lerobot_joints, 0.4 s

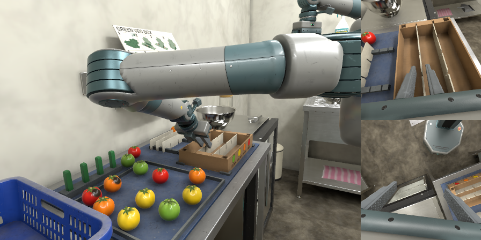R joints 124 49 -93 112 -61 102 -114, 490 -255 380, 0 0 -100, 0 100 0, 128. L joints 92 65 -117 119 -96 22 -8, 576 217 68, 37 -62 -69, -86 -51 0, 26. Torso joints 771. Base. Camera -189 709 405, 87 -43 -24, -46 -89 -5
{"right_j1.pos": 123.6, "right_j2.pos": 48.9, "right_j3.pos": -92.9, "right_j4.pos": 112.1, "right_j5.pos": -60.8, "right_j6.pos": 102.1, "right_j7.pos": -114.1, "right_grip.pos": 100, "left_j1.pos": 92.4, "left_j2.pos": 65.2, "left_j3.pos": -116.6, "left_j4.pos": 119.2, "left_j5.pos": -95.8, "left_j6.pos": 22.2, "left_j7.pos": -7.7, "left_grip.pos": 20, "t1.pos": 771.1, "forward.pos": 0.0, "left.pos": 0.0, "turn_left.pos": 0.0}

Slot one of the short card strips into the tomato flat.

{"right_j1.pos": 123.6, "right_j2.pos": 48.8, "right_j3.pos": -92.9, "right_j4.pos": 112.0, "right_j5.pos": -60.8, "right_j6.pos": 102.1, "right_j7.pos": -114.2, "right_grip.pos": 100, "left_j1.pos": 92.3, "left_j2.pos": 65.8, "left_j3.pos": -112.5, "left_j4.pos": 116.8, "left_j5.pos": -83.6, "left_j6.pos": 21.0, "left_j7.pos": -18.7, "left_grip.pos": 20, "t1.pos": 771.1, "forward.pos": 0.1, "left.pos": -0.1, "turn_left.pos": 0.0}
